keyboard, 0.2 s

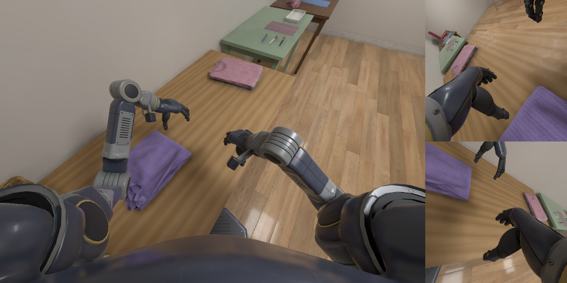R 82 480 250, 0 100 0, -48 0 88, 89, tips 14 -5 124, 21 99 125, 4 99 125, -13 99 122, -28 100 105. L -159 490 402, -1 100 0, -85 0 -53, 88, tips 15 5 125, 21 -98 125, 3 -98 125, -13 -99 122, -28 -97 106. Base. Head 0 58. Camera 1443, 0 85 53, 100 0 0

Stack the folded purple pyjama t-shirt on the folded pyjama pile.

R> a24 f1 w7 e3 x3 thumb 1 4 0 index 0 -2 0 middle 0 -1 0 ring 0 -2 0 little 0 -1 1 L> a17 w3 q1 x7 thumb 0 -3 0 index 0 2 0 middle 1 1 0 ring 0 2 0 little 0 2 1
